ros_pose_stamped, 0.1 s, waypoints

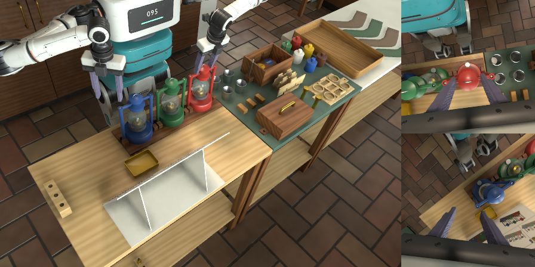R 309 -290 253, 0 0 -100, 71 71 0, 66. L 326 135 207, -23 0 -97, 1 100 0, 66. Base. Camera 1107 -633 1059, -45 47 -76, 63 77 10
right_pose: {position: {x: 0.3086, y: -0.2897, z: 0.2528}, orientation: {x: 0.383, y: 0.924, z: -0.001, w: 0.001}}
right_gripper: {position: 0.0659}
left_pose: {position: {x: 0.3255, y: 0.1346, z: 0.2074}, orientation: {x: -0.007, y: -0.993, z: -0.001, w: 0.114}}
left_gripper: {position: 0.0659}
base: {forward: 0.0000, left: 0.0000, turn_left: 0.000}

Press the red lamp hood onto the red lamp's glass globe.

right_pose: {position: {x: 0.3023, y: -0.2974, z: 0.2928}, orientation: {x: 0.383, y: 0.924, z: -0.001, w: 0.001}}
left_pose: {position: {x: 0.3178, y: 0.1409, z: 0.2574}, orientation: {x: -0.007, y: -0.993, z: -0.001, w: 0.114}}
base: {forward: 0.0003, left: 0.0000, turn_left: 0.000}
